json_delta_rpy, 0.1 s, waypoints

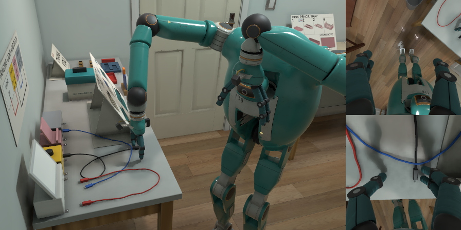R 480 -280 23, -1 1 -100, -51 -86 0, 74, tips 0 -46 145, 12 45 147, -12 45 147. L 426 104 334, 0 0 -100, 0 -100 0, 126, tips 0 75 145, 12 -74 147, -12 -74 147. Base. Camera 1145 444 757, -66 -55 -51, -66 75 4

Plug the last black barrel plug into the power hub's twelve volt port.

{"right": {"position": {"x": 2.8, "y": -1.2, "z": -5.2}, "rotation": {"roll": 0.0, "pitch": -0.1, "yaw": 0.8}, "thumb": {"thumb_x": 0.0, "thumb_y": -0.1, "thumb_z": 0.6}, "index": {"index_x": 0.0, "index_y": -0.1, "index_z": 0.1}, "middle": {"middle_x": 0.0, "middle_y": -0.1, "middle_z": 0.1}}, "left": {"position": {"x": 0.0, "y": 0.0, "z": -0.1}, "rotation": {"roll": -0.1, "pitch": -0.1, "yaw": 0.0}}, "base": {"forward": -0.2, "left": 0.1, "turn_left": 0.0}}
